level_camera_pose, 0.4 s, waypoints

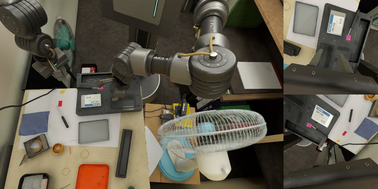R -286 607 320, 0 100 0, -64 0 -77, 25. L -62 676 275, -24 97 -3, -11 0 99, 51. Base. Camera 1529, 9 92 37, 99 -10 0
R429652330500600500436500423025 L484669319476597497489500599051 B500500500

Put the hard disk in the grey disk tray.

R429647337500600500487500401025 L479671318472596497489500599047
